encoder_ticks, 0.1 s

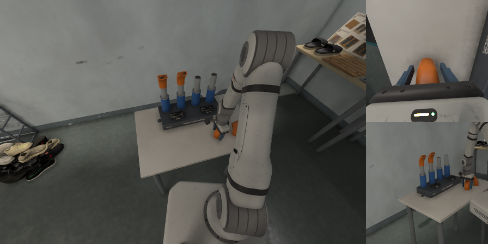R joints 3 38 123 -2 19 -113, 489 -28 27, 0 -1 -100, 93 37 -1, 68. Torso joints 448. Base. Camera -1 155 753, 62 4 -79, 6 -100 0
2087,2483,3451,2022,2260,764,68,448,0,0,2048

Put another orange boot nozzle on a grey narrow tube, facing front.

2087,2483,3450,2022,2260,758,44,448,0,0,2048
